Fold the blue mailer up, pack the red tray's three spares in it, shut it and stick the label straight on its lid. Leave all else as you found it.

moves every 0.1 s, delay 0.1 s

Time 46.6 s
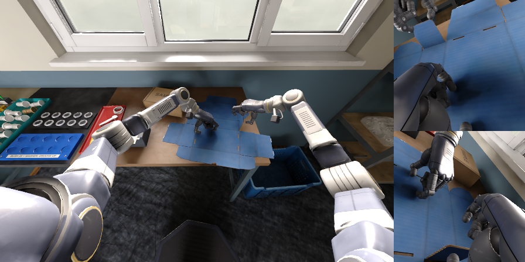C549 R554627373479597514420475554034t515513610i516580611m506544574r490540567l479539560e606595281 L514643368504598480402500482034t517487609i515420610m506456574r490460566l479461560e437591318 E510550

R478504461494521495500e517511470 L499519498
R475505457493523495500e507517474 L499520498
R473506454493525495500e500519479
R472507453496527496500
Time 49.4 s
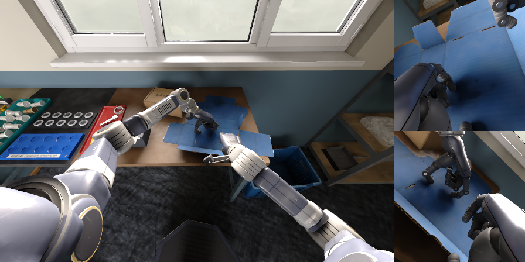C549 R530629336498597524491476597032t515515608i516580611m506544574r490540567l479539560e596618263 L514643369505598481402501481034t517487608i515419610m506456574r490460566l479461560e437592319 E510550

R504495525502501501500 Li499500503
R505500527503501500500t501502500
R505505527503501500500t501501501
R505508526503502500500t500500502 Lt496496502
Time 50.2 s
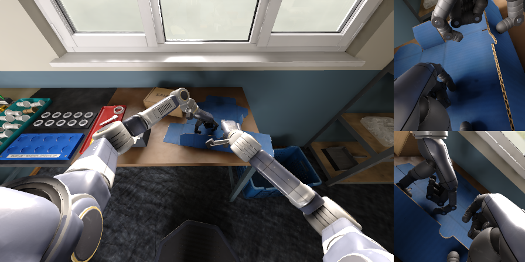C549 R533632356498595532495468595032t517515608i516580611m506544574r490540567l479539560e595616269 L514644369505598481402502482034t517487608i515419610m506456574r490460566l479461560e437592318 E510550

R504519515502501500500t497500502
R505519513502501500500
R505518512501501500500
R504513507
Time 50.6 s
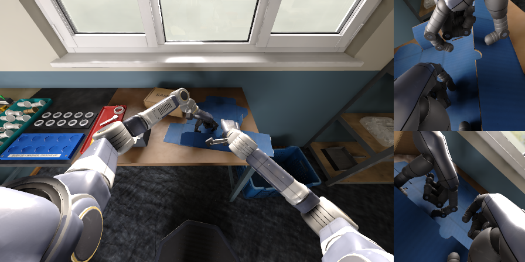C549 R533634360498594534495466594033t515514608i516580611m506544574r490540567l479539560e594617270 L514644370505598481402502481033t515485608i515419610m506456574r490460566l479461560e437592320 E510550

R503506504499500500500 Li499501502
R502499496498499500500t500499504
R500491487498499500500 Lt498497503
R498487479497497500500e507497497 Lt498497503
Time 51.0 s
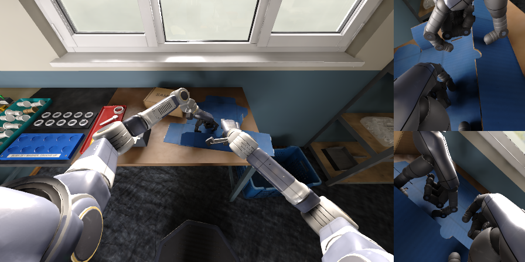C549 R533632355498595531495469595033t515514611i516580611m506544574r490540567l479539560e595616268 L514644368505598480402502482033t516486608i515420610m506456574r490460566l479461560e437592318 E510550

R497486475496494500500e510495497 Lt498497503
R499487474494488499500t501500500e515492495
R500488474492482498500e520487496 Lt499497503
R501490478493482498500t500500499e520485497
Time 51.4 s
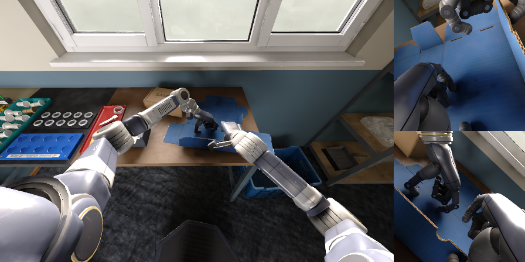C549 R532626343495597522478477595034t516513611i516580611m506544574r490540567l479539560e601613267 L514643369505598481402501482033t516487608i515420610m506456574r490460566l479461560e437591318 E510550

R501493485494487499500t500500498 Li499500503
R501496492496492500500 Lt499496503
hold
hold
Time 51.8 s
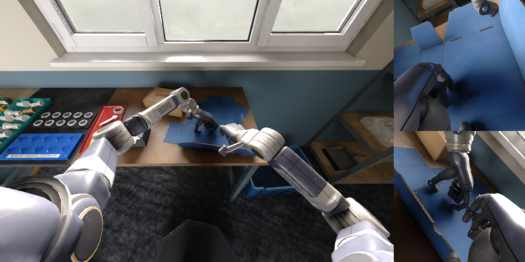C549 R533623338494598517466482592034t516513610i516580611m506544574r490540567l479539560e605609266 L514643369505598481402501482034t516487608i515420610m506456574r490460566l479461560e437591318 E510550

R500501501
hold
R501501501500498500500
R507502498500493500500 L498519497
R516503495501487501500 Li499499503
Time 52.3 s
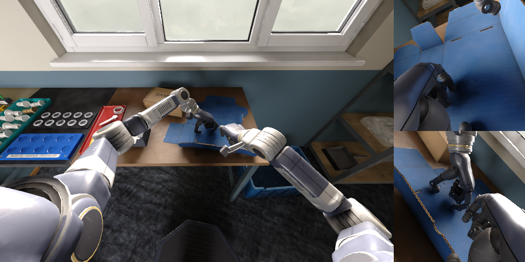C549 R533623338493598516463482591034t516513609i516580611m506544574r490540567l479539560e607609264 L514643369505598481402502482034t516487608i515420610m506456574r490460566l479461560e437591318 E510550

R526504490502478503500 L499518497t500496503
R533504486503472504500 L499516497
R535504486505471505500
R533504488507473507500 Li499499502
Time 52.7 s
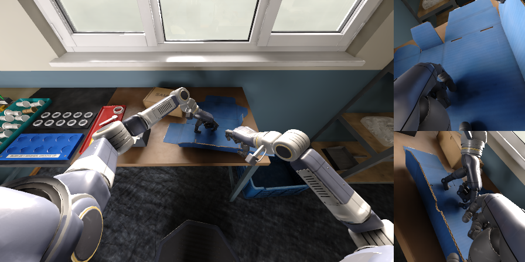C549 R544625333484597516436477573034t516513609i516580611m506544574r490540567l479539560e616605247 L514643368505598481402501482033t516487609i515420611m506456574r490460566l479461560e436591318 E510550

R529505491511479512500 L498516497
R524506495514487518500
R517508500515494520500
R511511505514498519500
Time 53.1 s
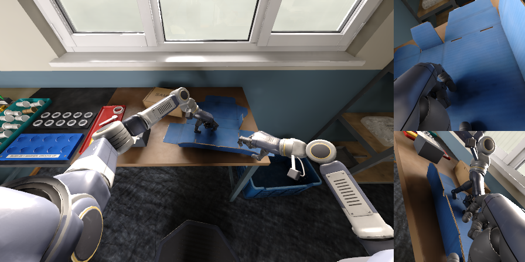C549 R555627330459588526427452549034t516513609i516580611m506544574r490540567l479539560e608615233 L514643368505598480402501482033t516486609i515420611m506456574r490460566l479461560e436591318 E510550

R506510513509498512500 Li499499502
R503506520503495505500
R501500523500491501500e515487534 Li499499502
R498496525500489500500e518481540
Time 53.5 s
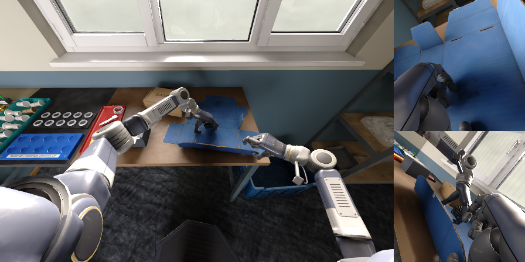C549 R557629336444577532434436539034t516513609i516580611m506544574r490540567l479539560e606617240 L514643368505598480402501482033t516486609i515420611m506456574r490460566l479461560e436591318 E510550

R493494524500488500500
R488495523500487500500 Lt501497502
R484498520500488500500
R481502516500489500500
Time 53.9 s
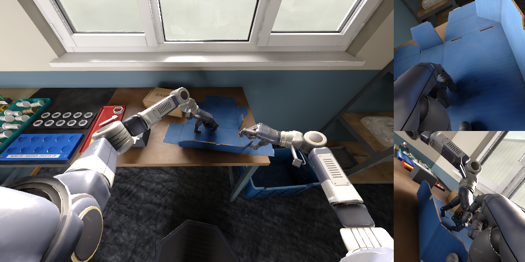C549 R553627346439577521428436526034t517513610i516580611m506544574r490540567l479539560e609610258 L514643368505598480402501482033t516486609i515420611m506456574r490460566l479461560e436591318 E510550

R479505511500489500500t498501500 Li499498501
R477506507501489500500
R476507502501491500500e493495520
R477508498500492500500 Li499499502
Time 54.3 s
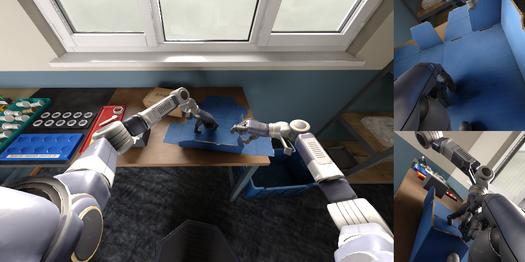C549 R544629349437577511425436513034t515513609i516580611m506544574r490540567l479539560e605607269 L514644368505598480402501483033t516486608i515419610m506456574r490460566l479461560e436591318 E510550

R479508493500495500500 Lt501498503
R480507489500498500500
R483507486500499500500
R487506486
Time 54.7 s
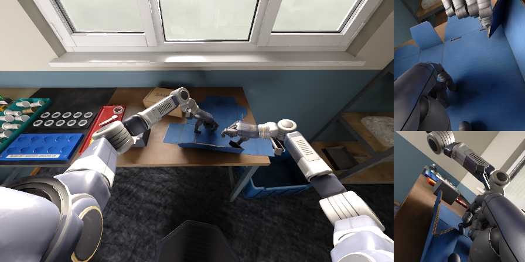C549 R534632345436577507424436508033t514514609i516580611m506544574r490540567l479539560e603609269 L514643368505598480402501483033t516486608i515419610m506456574r490460566l479461560e436591318 E510550

R492504490
hold
R503497504
R508492510t501500500 Li499499503
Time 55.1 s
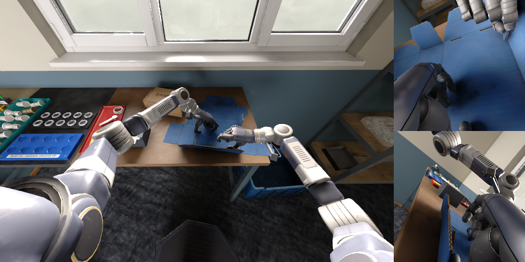C549 R532633342436577507424436508033t514514609i516580611m506544574r490540567l479539560e603611267 L514643368505598480402501483033t516486608i515419610m506456574r490460566l479461560e436591318 E510550

R513486513500501500500 Lt501498503
R516481514500502500500e508486509
R519478512500503500500
R521478508499504500500 Lt501498503
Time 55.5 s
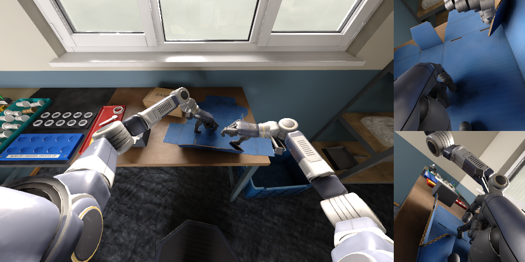C549 R539625348436577508424436510033t515514609i516580611m506544574r490540567l479539560e606605270 L514643368505598480402501483033t516486608i515420610m506456574r490460566l479461560e436591318 E510550

R524479503499506500500
R525480500500508500500
R522485499500507500500
R515491498500505500500e508497490
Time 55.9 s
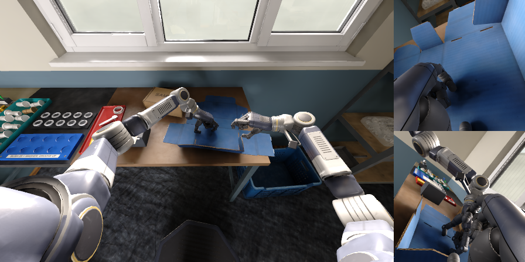C549 R548617349437577514425436517033t515514609i516580611m506544574r490540567l479539560e610604266 L514643368505598480402501483033t516486608i515420610m506456574r490460566l479461560e436591318 E510550

R508495499
hold
hold
hold
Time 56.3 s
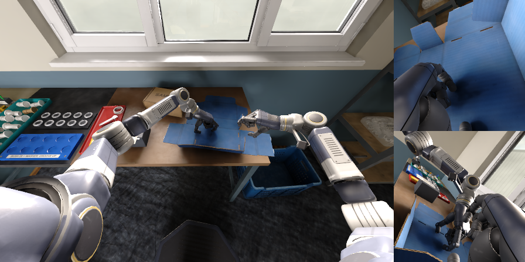C549 R551615349438577516426436519033t515514609i516580611m506544574r490540567l479539560e611603264 L514643368505598480402501483033t516486608i515420611m506456574r490460566l479461560e436592318 E510550

hold
R508504502499500497500
R519508503498500493500
R533513505497499487500 Li498498502
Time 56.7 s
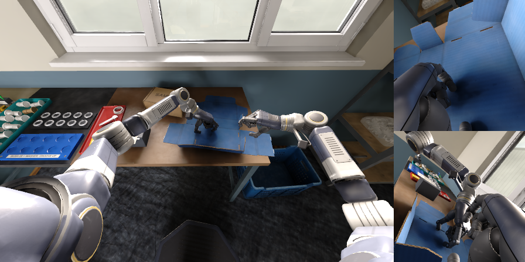C549 R555617349442580515423440520033t515514609i516580611m506544574r490540567l479539560e612601265 L514643368505598480402501483033t516486608i515420611m506456574r490460566l479461560e436591318 E510550

R543518506496499483500e513474510
R548520506495499481500
R549521506495499481500
R543523506495499483500
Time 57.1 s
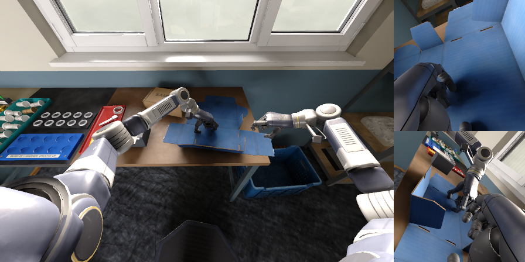C549 R576625352465593509409464522033t515514609i516580611m506544574r490540567l479539560e616591270 L514643368505598480402501483033t516486608i515420610m506456574r490460566l479461560e436591318 E510550

R534526504496499486500
R522531502498499491500e497496508
R511533501e495504505
R503527500e495507503
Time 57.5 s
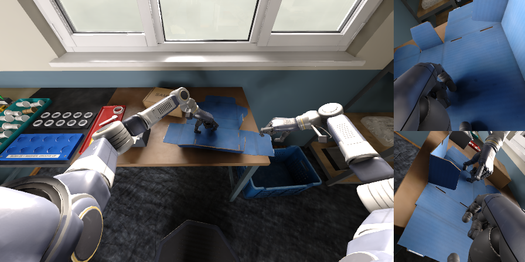C549 R587638353478597505405477522033t515514609i516580611m506544574r490540567l479539560e615589274 L514643368505598480402501483033t516486608i515420610m506456574r490460566l479461560e436591318 E510550

R499518500
R495508501
R492503502
R491500502
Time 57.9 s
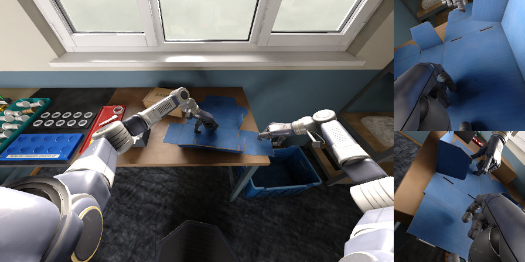C549 R586643353478597505405477522034t515513610i516580611m506544574r490540567l479539560e614591274 L514643368505598480402501483033t516486608i515420610m506456574r490460566l479461560e436591318 E510550

R491499502 Li499497501
R492498502
R493498501
R493496501t500503499
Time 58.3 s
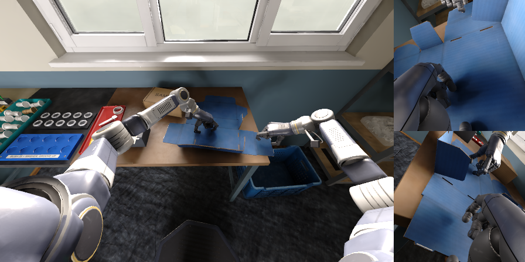C549 R585643353478598505405478522036t515511610i516580611m506544574r490540567l479539560e614591274 L513643368504598480402501483033t516487608i515420610m506456574r490460566l479461560e436591318 E510550

R494493501500500502500t500504499
R493488501500500503500t500505498
R492484501501500504500 Li498497502
R489482502501499504500t500506498
